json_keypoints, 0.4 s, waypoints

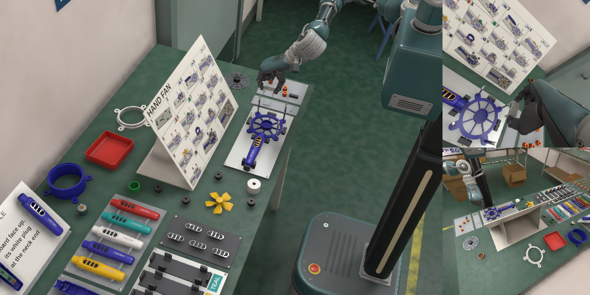R 442 -81 889, 0 0 -100, 100 -2 0, 18, tips 15 24 124, 16 69 126, 6 45 63, -10 42 56, -22 41 51. Base. Camera 194 1232 1963, 20 -67 -72, -94 -34 5
{"arm": {"points": [441.8, -80.9, 1009.0, 422.5, -80.3, 889.1, 460.6, -81.2, 889.0], "thumb": [15.4, 23.7, 124.0], "index": [15.8, 69.1, 125.5], "middle": [6.4, 44.6, 62.9], "ring": [-10.1, 41.7, 56.5], "little": [-21.8, 41.5, 51.2]}, "base": [0.0, 0.0, 0.000]}

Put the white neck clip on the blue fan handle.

{"arm": {"points": [427.4, 10.9, 1006.0, 415.1, 10.9, 886.1, 438.3, 10.7, 886.0], "thumb": [17.2, 40.5, 120.1], "index": [17.7, 52.3, 121.2], "middle": [6.4, 44.6, 62.8], "ring": [-10.5, 41.5, 56.8], "little": [-21.3, 41.1, 51.4]}, "base": [0.0, -0.1, 0.000]}
